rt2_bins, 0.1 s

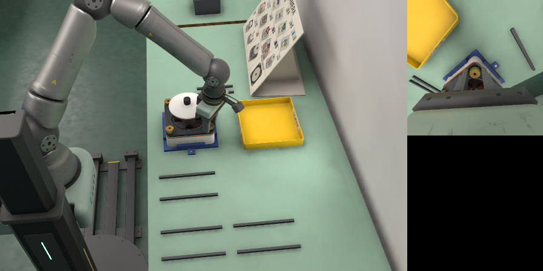R 170 -466 884, 9 9 -99, -80 59 -2, 30. Base. Camera -815 -398 1912, 67 -3 -74, -8 -100 -3

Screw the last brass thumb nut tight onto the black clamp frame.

0 128 128 128 124 125 174 185 128 128 128
